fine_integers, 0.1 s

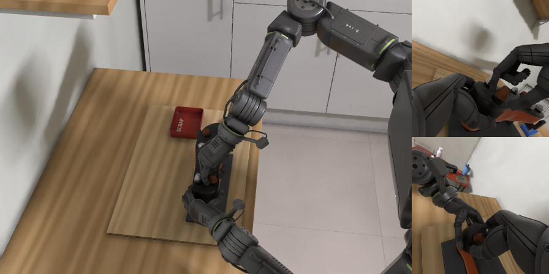R 513 -65 152, -1 -1 -100, 79 61 -2, 14, tips 12 21 104, 13 59 105, 5 37 58, -8 33 51, -18 33 47. L 533 -58 107, -1 -97 -26, -100 1 0, 59, tips 13 -4 105, 18 -77 106, 4 -76 105, -10 -74 102, -23 -73 92. Base. Camera 408 816 1118, 10 -72 -68, -99 -14 0
51330,-6466,15157,-13838,-28135,304,1436,1235,2071,10427,1279,5863,10527,521,3672,5793,-824,3341,5118,-1779,3308,4671,53256,-5813,10670,13944,-14021,10696,5943,1308,-445,10460,1768,-7692,10558,363,-7603,10518,-1031,-7445,10221,-2319,-7265,9245,0,0,0

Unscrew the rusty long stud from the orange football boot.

51555,-6352,15264,-21194,-23200,104,1539,1244,1972,10429,1277,5835,10522,519,3624,6023,-822,3346,5310,-1741,3303,4705,53239,-5852,10684,13939,-14020,10698,4433,1442,-3549,9957,1695,-6046,10480,376,-6555,10392,-978,-6988,10211,-2357,-7374,9160,-24,-15,-1
